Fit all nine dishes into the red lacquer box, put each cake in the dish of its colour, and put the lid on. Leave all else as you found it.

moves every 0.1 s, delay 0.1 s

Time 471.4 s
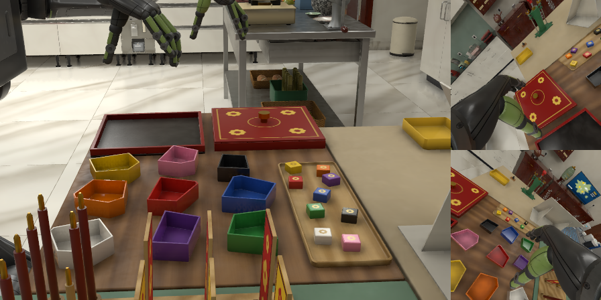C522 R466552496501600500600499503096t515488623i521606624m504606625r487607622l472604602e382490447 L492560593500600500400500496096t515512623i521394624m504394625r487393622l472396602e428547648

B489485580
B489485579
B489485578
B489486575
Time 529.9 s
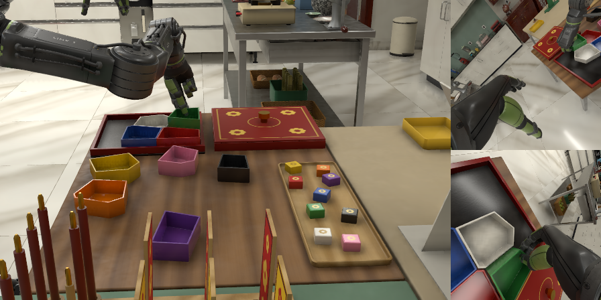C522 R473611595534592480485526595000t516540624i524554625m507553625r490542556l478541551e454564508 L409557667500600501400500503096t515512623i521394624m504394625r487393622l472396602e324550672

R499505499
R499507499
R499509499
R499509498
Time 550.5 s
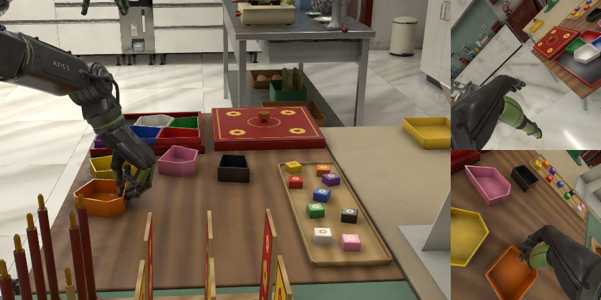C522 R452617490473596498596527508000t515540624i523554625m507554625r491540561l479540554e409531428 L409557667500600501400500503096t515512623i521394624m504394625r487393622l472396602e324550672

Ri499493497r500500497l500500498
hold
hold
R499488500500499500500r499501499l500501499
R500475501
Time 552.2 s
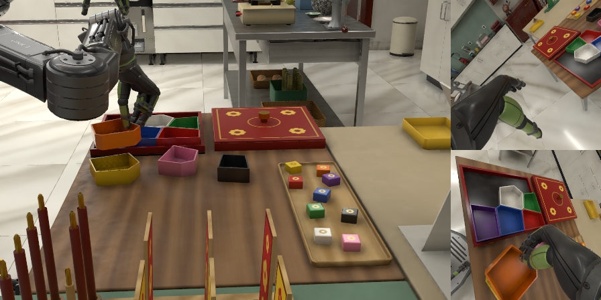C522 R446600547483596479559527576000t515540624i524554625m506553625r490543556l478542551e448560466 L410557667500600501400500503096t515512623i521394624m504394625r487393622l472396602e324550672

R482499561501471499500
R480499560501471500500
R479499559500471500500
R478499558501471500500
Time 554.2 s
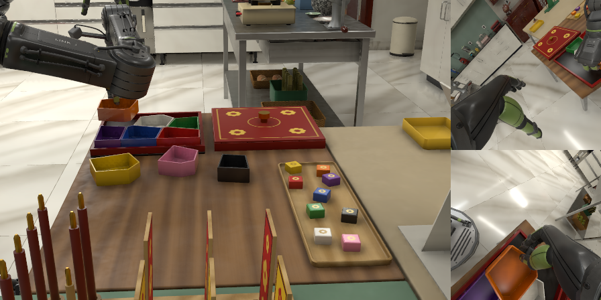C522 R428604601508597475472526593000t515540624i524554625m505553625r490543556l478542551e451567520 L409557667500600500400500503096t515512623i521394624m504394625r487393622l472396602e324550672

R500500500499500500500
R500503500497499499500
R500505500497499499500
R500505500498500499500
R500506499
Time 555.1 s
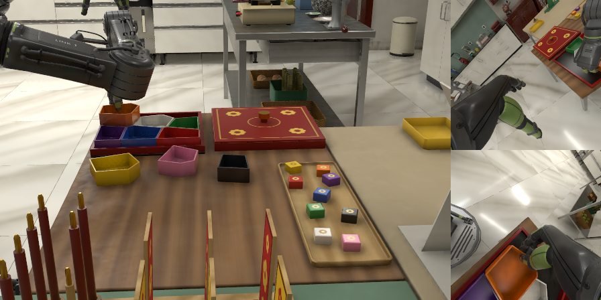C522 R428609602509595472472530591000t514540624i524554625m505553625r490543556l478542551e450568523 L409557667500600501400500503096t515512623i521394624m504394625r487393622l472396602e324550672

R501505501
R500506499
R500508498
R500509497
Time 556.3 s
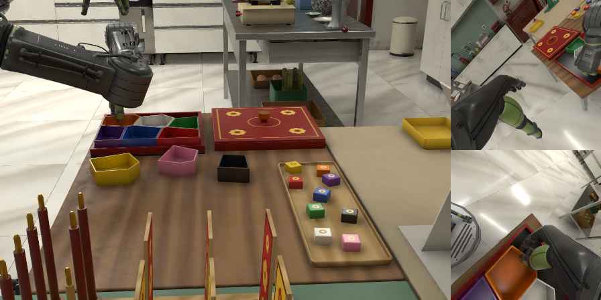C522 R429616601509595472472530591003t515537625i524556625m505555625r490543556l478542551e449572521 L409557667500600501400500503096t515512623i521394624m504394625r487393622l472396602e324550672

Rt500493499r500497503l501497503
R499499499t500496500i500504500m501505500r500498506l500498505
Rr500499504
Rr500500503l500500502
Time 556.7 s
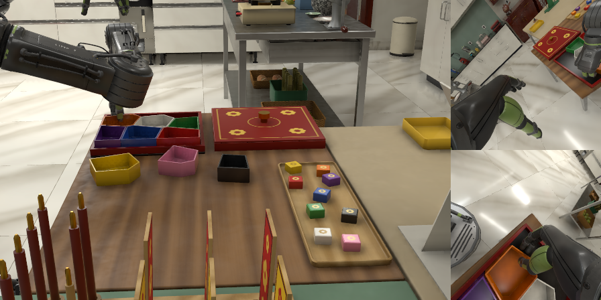C522 R429616601509595471472530591016t514531624i524562625m506562625r490541561l478539555e449572521 L409557667500600500400500503096t515512623i521394624m504394625r487393622l472396602e324550672

Rr500500502l501500502
Rr500500502
Rr500500502
Rr500500502l500500502
R500493499r500500502
R500482499r500500502l500500502e504489502
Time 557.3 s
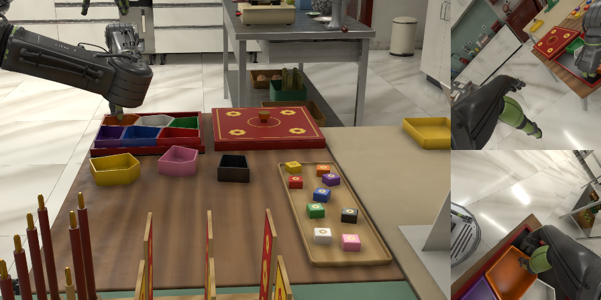C522 R429616601509595471472530591016t514531625i524562625m506562625r490540564l479539558e450571521 L409557667500600501400500503096t515512623i521394624m504394625r487393622l472396602e324550672

R503473494501497500500
R507469484500493500500
R515473471500488500500
R522483457500481501500
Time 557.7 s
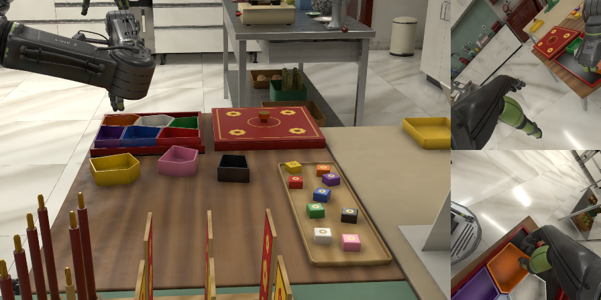C522 R431605597511596473466529589016t514531625i524562625m506562625r490541566l479539559e453565516 L409557667500600500400500503096t515512623i521394624m504394625r487393622l472396602e324550672

R527492448500477501500
R529497445500476501500
R529499445500476501500
R529500446500477501500
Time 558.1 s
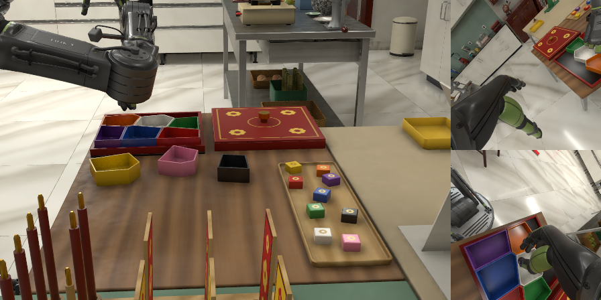C522 R443602576518596479438528573016t514531625i524562625m506562625r490541566l479539559e455564495 L409557667500600501400500503096t515512623i521394624m504394625r487393622l472396602e324550672

R529500446500477501500
R530501446500477501500
R529502448500478500500e493491466
R529504450500479500500e493491471
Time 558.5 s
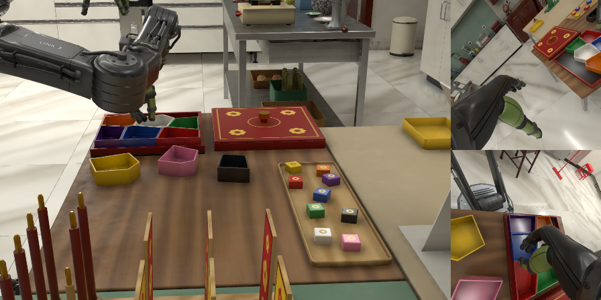C522 R457602553523596487417527549016t514531625i524562625m506562625r490541566l479539559e452561478 L409557667500600500400500503096t515512623i521394624m504394625r487393622l472396602e324550672

R524508457499482501500e493495477
R517514470499487501500
R510512483500492500500
R503506493
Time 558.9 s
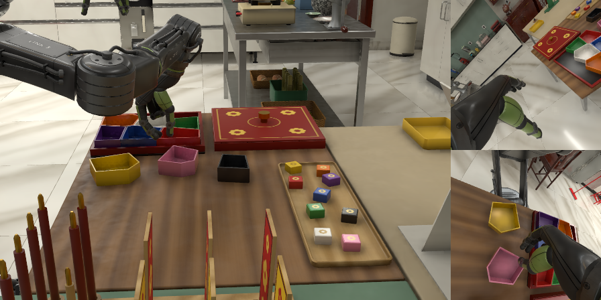C522 R466607537525597492408526528016t514531625i524562625m506562625r490541566l479539559e450560470 L409557667500600501400500503096t515512623i521394624m504394625r487393622l472396602e324550672

hold
R499499500
hold
hold
hold
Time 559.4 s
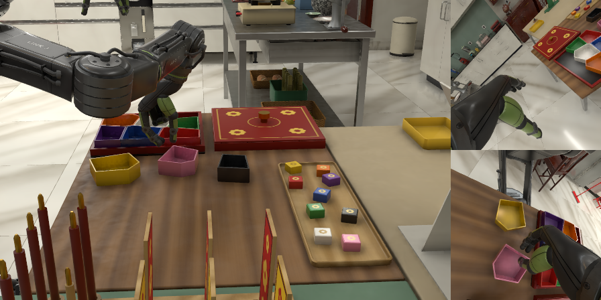C522 R467608537525596493407526527016t514531625i524562625m506562625r490541566l479539559e450560470 L409557667500600501400500503096t515512623i521394624m504394625r487393622l472396602e324550672

R499499500
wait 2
R499499500
hold
R499500500
R498507500500500499500
R497514500
R497518499500500499500
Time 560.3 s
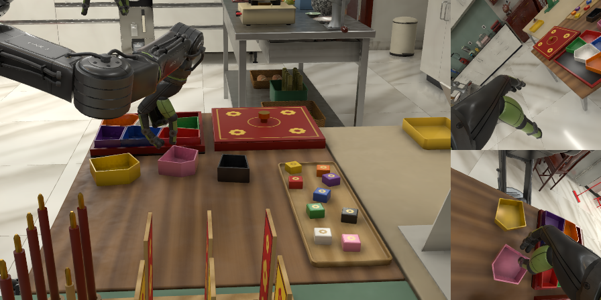C522 R466611537526596492408527527016t514531625i524562625m506562625r490541566l479539559e449561470 L409557667500600501400500503096t515512623i521394624m504394625r487393622l472396602e324550672

R498517500
R499513500
R500509500t501506500i500496500m500495500
R499505499
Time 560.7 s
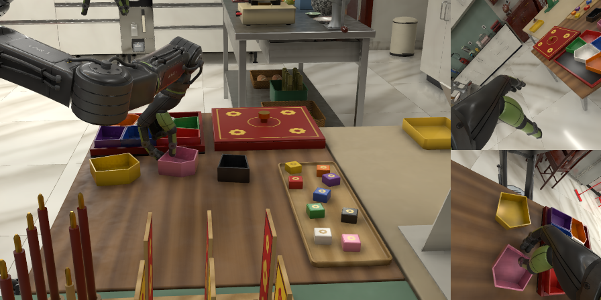C522 R466617537527596493408528527014t515532625i524561625m506562625r490541566l479539559e449564470 L409557667500600501400500503096t515512623i521394624m504394625r487393622l472396602e324550672

Ri500496500m500495500
Rt500505500i500496500m500495500
Rt500505500i500496500m500495500
Rt500505500i500495500m500495500
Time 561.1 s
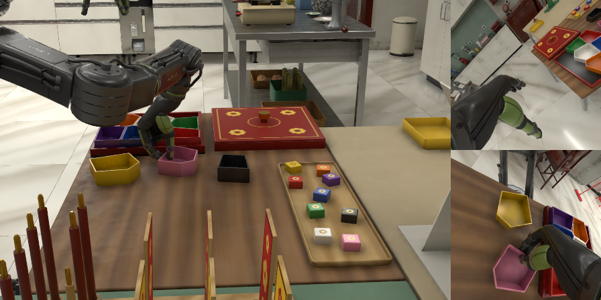C522 R466618537527596493408528527002t515538625i524556625m506555625r490541566l479539559e449564470 L409557667500600501400500503096t515512623i521394624m504394625r487393622l472396602e324550672

Rt500500499i500495500m500499500
Rt500504499i500499500m500498499
Rt501511497i499498499m499496498r500500499l500500499
Rt501518494i498496497m499493496r500500497l501500497
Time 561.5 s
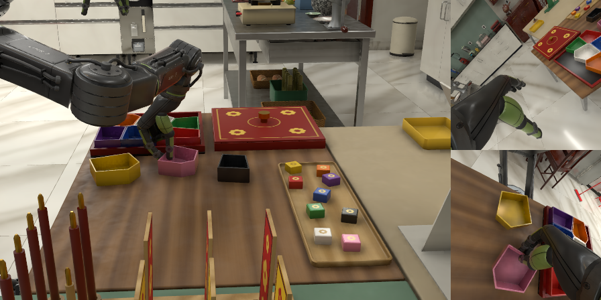C522 R466618537527596493408528527001t515538625i524554626m506554626r490541566l479539559e449564470 L409557667500600501400500503096t515512623i521394624m504394625r487393622l472396602e324550672

Rt502521492i498493497m499492496
R499497500i498492497m499491496r500500497
R499488500t502518493r500500497l501500498
R500476500l500500498
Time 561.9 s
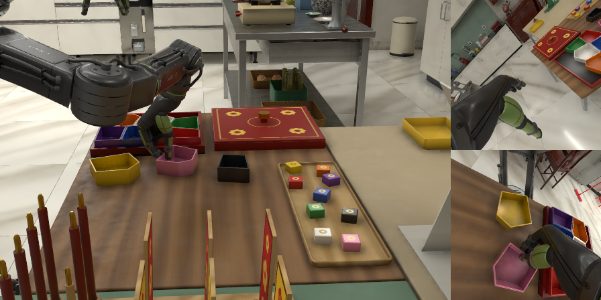C522 R466616537527596493408528527000t515541625i523555625m505554625r490540562l479539556e449563470 L410557667500600501400500503096t515512623i521394624m504394625r487393622l472396602e324550672

R499468502500501500500r500500497l500500498
R497465508500503499500r500500497l500500498
R492472526500510499500
R488480544500518500500t501518493i499491496r500501497l500501498e512497531
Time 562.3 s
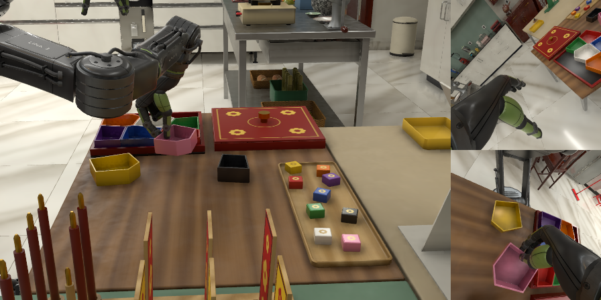C522 R464603542527596491410528533000t515541625i523555626m505553625r491540559l479539554e451560473 L409557667500600501400500503096t515512623i521394624m504394625r487393622l472396602e324550672

R486489555500523500500
R486494559500524500500
R486498560500525500500i498492497r499501499l500501499
R487499560500525499500
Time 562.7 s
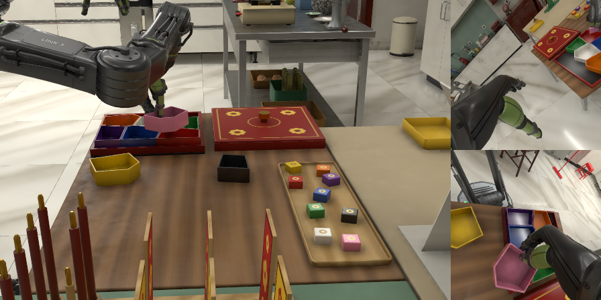C522 R458600567521596482427528562000t515541625i524554625m505553626r490541557l479540552e455561492 L410557667500600501400500503096t515512623i521394624m504394625r487393622l472396602e324550672

R487499560500525499500
R488499560501526499500r500501499l500501499
R489499560501526499500e497495548
R490500559501526499500
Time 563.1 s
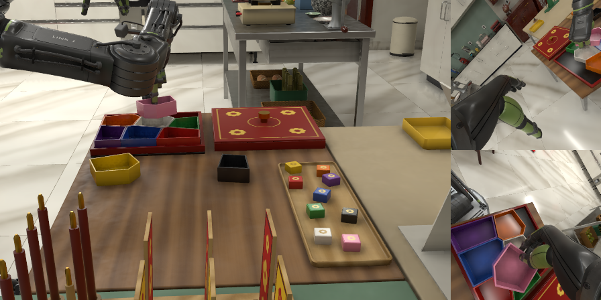C522 R453601593513596475455528585000t515541625i524554625m505553626r490542556l478542551e455561513 L409557667500600501400500503096t515512623i521394624m504394625r487393622l472396602e324550672

R492501558501526499500
R493503554501525499500
R494507542501520499500
R496510528501514499500
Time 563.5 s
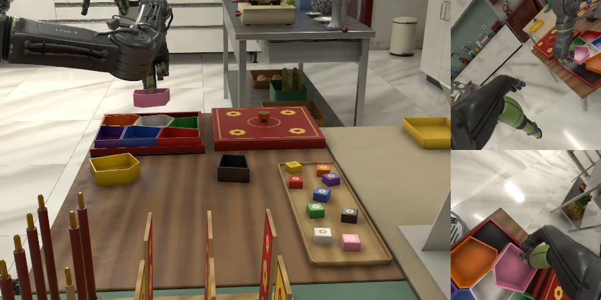C522 R449602616504596472487528595000t515541625i524554625m505553626r490543556l478542551e449560532 L409557667500600500400500503096t515512623i521394624m504394625r487393622l472396602e324550672

R499508513500507500500
hold
hold
R500498498501500499500
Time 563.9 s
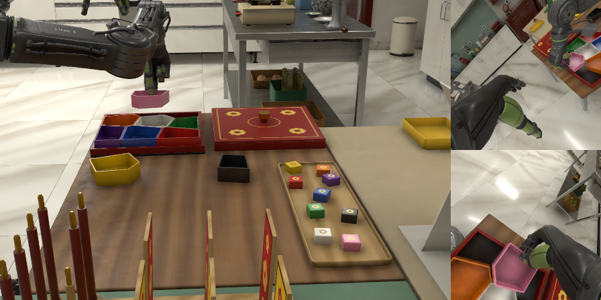C522 R449605619502596472493528596000t515541625i524554625m505553626r490543556l478542551e447560535 L409557667500600501400500503096t515512623i521394624m504394625r487393622l472396602e324550672

hold
hold
hold
hold
hold
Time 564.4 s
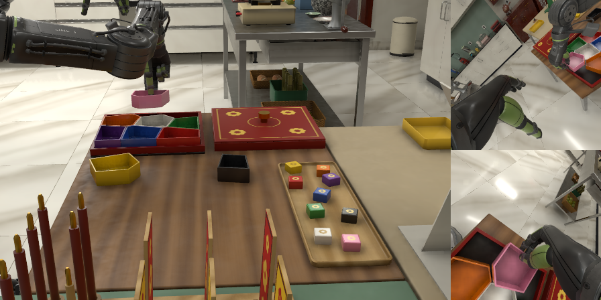C522 R449605619502596472493528596000t515541625i524554625m505553626r490543556l478542551e448560535 L409557667500600500400500503096t515512623i521394624m504394625r487393622l472396602e324550672

R500499498
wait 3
R501501496503497501500t500517493i498491496m500491495
R502503494506494502500
R502505495505496502500
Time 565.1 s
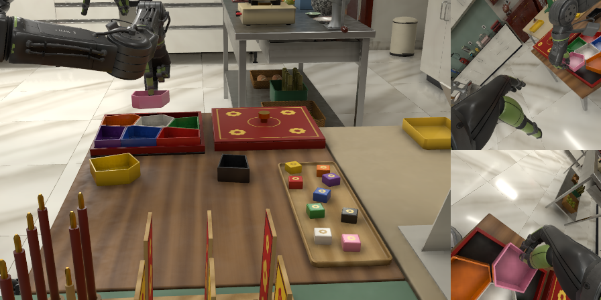C522 R449605618502597475490525596000t515540625i524554625m505553625r490543556l478542551e449562532 L409557667500600500400500503096t515512623i521394624m504394625r487393622l472396602e324550672

R500505498
R499506499
R499506499
R499505496
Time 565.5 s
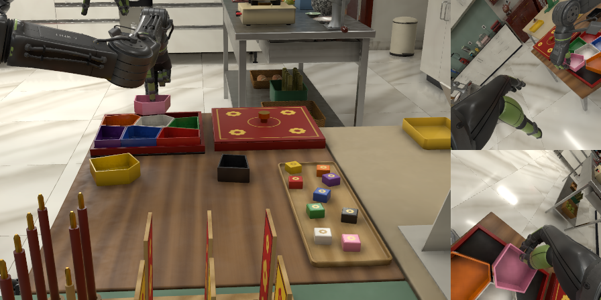C522 R449608618501598478488522597000t515540625i524554625m506553625r490543556l478542551e448565531 L409557667500600501400500503096t515512623i521394624m504394625r487393622l472396602e324550672

R499503494
R500501495
hold
R499500499
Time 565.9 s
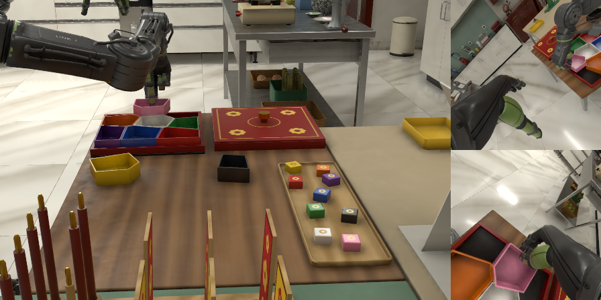C522 R449610617502598478488522597000t515540624i524554625m506553625r490543556l478542551e449565530 L409557667500600500400500503096t515512623i521394624m504394625r487393622l472396602e324550672

R499501499
R499502499
R499503499
R499506499
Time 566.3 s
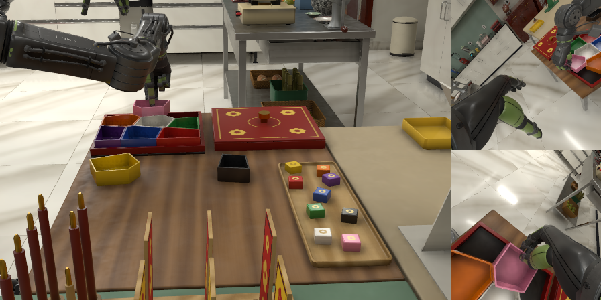C522 R449611617502598478488522597000t515540624i524554625m506553625r490543556l478542551e448566530 L409557667500600501400500503096t515512623i521394624m504394625r487393622l472396602e324550672

R500508499
R500508499
R499506498
R499503498
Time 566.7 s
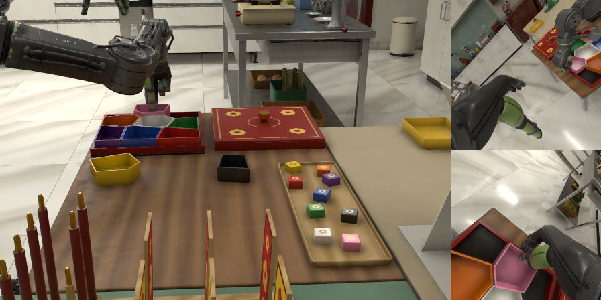C522 R449615617502598478488522597000t515540624i524554625m506553625r490543556l478542551e448568530 L409557667500600501400500503096t515512623i521394624m504394625r487393622l472396602e324550672

R500501498t501514496i498493498m500494497
Rt500505499i499498499m500498499
Rt500499500i500501500m500501500
Rt500497500i501504500m500503500
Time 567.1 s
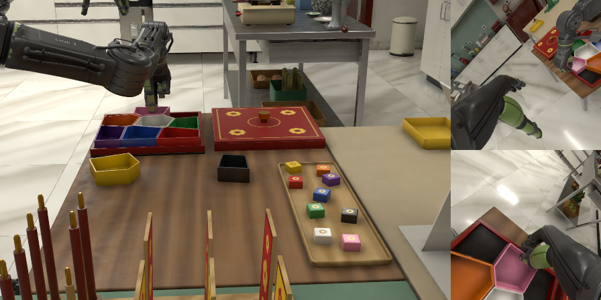C522 R449616617502598478488522597000t515539625i523554625m506554625r490543556l478542551e448568530 L409557667500600501400500503096t515512623i521394624m504394625r487393622l472396602e324550672

Rt500495499i501505500m500505500
Rt500492499i500510500m500509500r500500503l500498504
Ri500511501m500509500r500499503l500499503
Rt500496500i500511501m500508500r500498507l501498506
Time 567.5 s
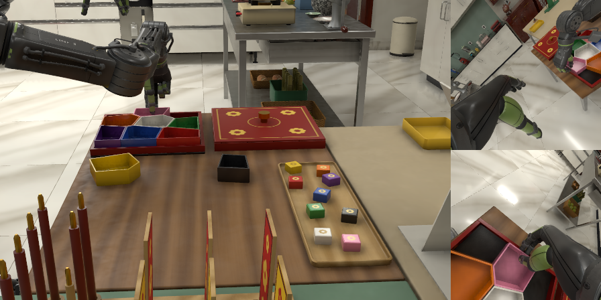C522 R449616617502598478488522597011t515533624i523559624m506559625r490542557l478541552e448568529 L409557667500600501400500503096t515512623i521394624m504394625r487393622l472396602e324551672

Ri500509501m501506500r500499504
R499499500i501508502m501504501r500499503l500500503
R499498500i501507502r500500502l500500502
Ri500496501r500500502l500500502
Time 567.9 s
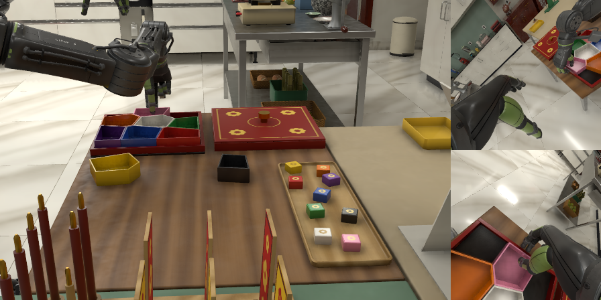C522 R449615617502598478488522597021t515531624i524569625m506565625r490541562l478540557e448568530 L409557667500600500400500503096t515512623i521394624m504394625r487393622l472396602e324551672

Ri500493500m500497500r500500502
R500498498r500500502
Rm500496500l501500501
R500497499r500500502
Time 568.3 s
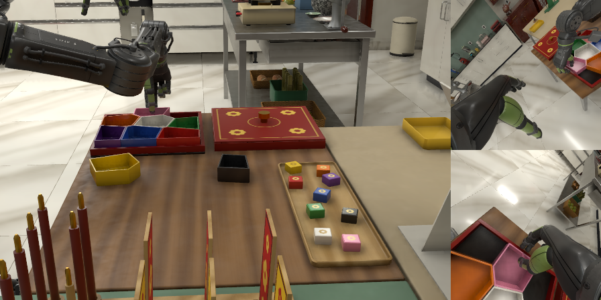C522 R449615617502598478488522597018t515531624i524563626m507564625r490541565l478539559e448568530 L409557667500600500400500503096t515512623i521394624m504394625r487393622l472396602e324551672

R500488499
R499477497500499500500
R494470488500493500500e508484493
R489470477500487500500e510486484
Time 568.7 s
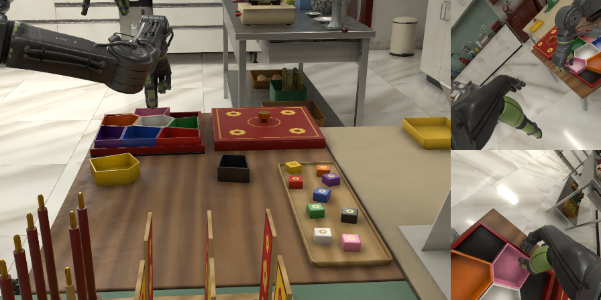C522 R449609616502598478486522597017t515531624i524563626m507562625r490541566l479539560e450564528 L409557667500600500400500503096t515512623i521394624m504394625r487393622l472396602e324551672

R485479463500480500500
R482489454500475500500
R481496449499473500500
R482499447499472500500
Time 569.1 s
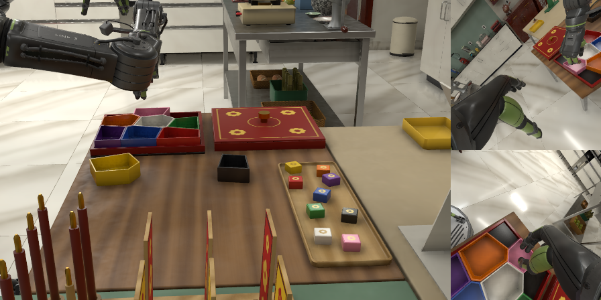C522 R443601600510598480457522588017t515531624i524563626m507562625r490541566l479539560e454563515 L409557667500600500400500503096t515512623i521394624m504394625r487393622l472396602e324550672

R483500446499472500500
R484500446499472500500
R485500445499472500500
R487500445499472500500
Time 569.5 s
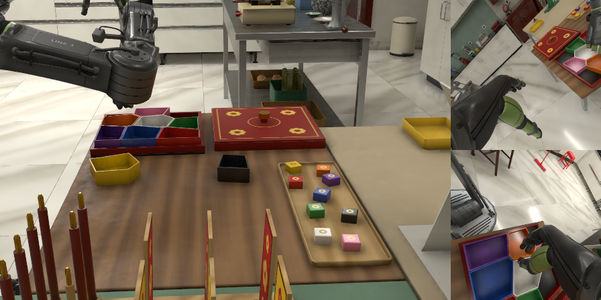C522 R436601578518597485426523563017t515531624i524563626m507562625r490541566l479539560e455565498 L409557667500600500400500503096t515512623i521394624m504394625r487393622l472396602e324550672

R489500445499472500500
R491500444499472500500
R492500444499472499500
R493500445499472499500
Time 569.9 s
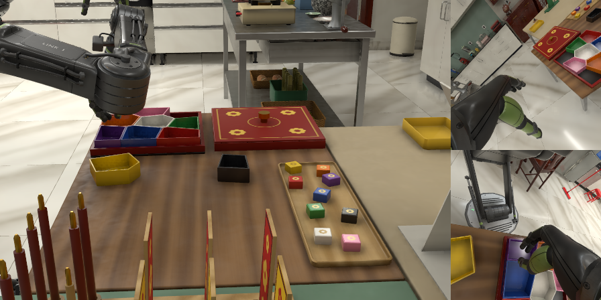C522 R432601555524597494407525527017t515531624i524563626m507562625r490541566l479539560e452563481 L409557667500600500400500503096t515512623i521394624m504394625r487393622l472396602e324550672

R495500446499472500500
R496501447499472500500
R498503449499473500500
R499506453499475500500
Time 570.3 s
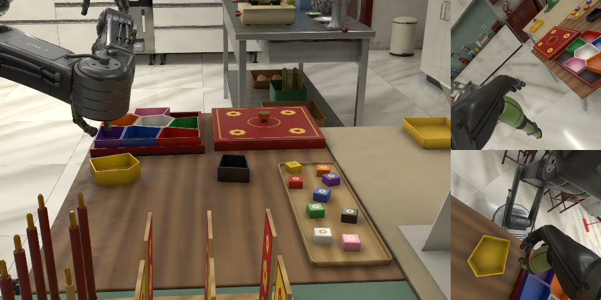C522 R430602532526596504404526488017t515531624i524563626m507562625r490541566l479539560e446559463 L409557667500600500400500503096t515512623i521394624m504394625r487393622l472396602e324550672

R499511464500481500500
R499514476500487500500
R500510488
R500503496499498500500
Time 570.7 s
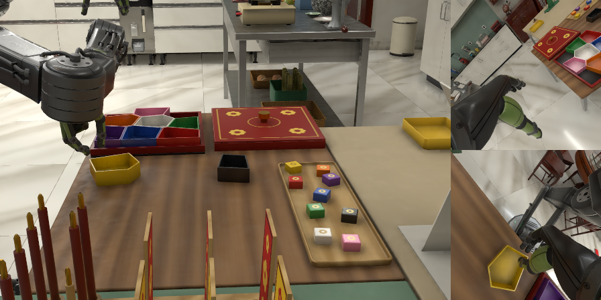C522 R430607519524596511411527464017t515531624i524563626m507562625r490541566l479539560e441557453 L409557667500600501400500503096t515512623i521394624m504394625r487393622l472396602e324551672

hold
R499499500
hold
hold
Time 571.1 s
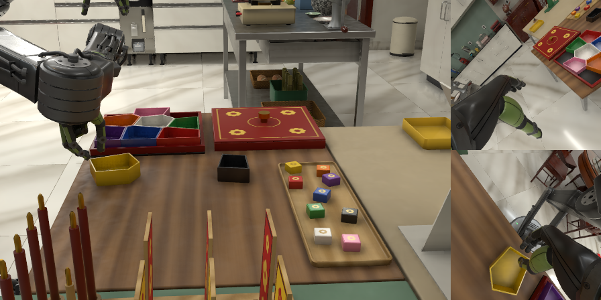C522 R430607519524596510411526463017t515531624i524563626m507562625r490541566l479539560e441557454 L409557667500600501400500503096t515512623i521394624m504394625r487393622l472396602e324550672

R499500500
hold
hold
R499499500
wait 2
R497508501501500499500
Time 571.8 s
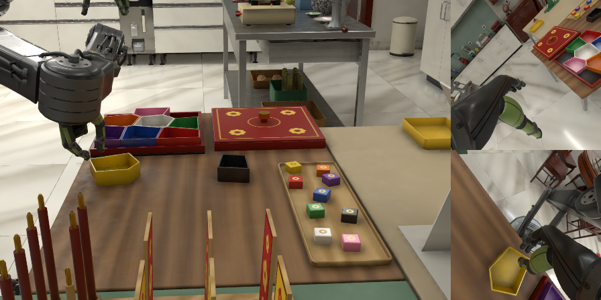C522 R430607519524596510411526463017t515531624i524563626m507562625r490541566l479539560e441558454 L409557667500600501400500503096t515512623i521394624m504394625r487393622l472396602e324550672

R495517503501500498500e500504500
R496520502e500504501
R498517501
R499513500
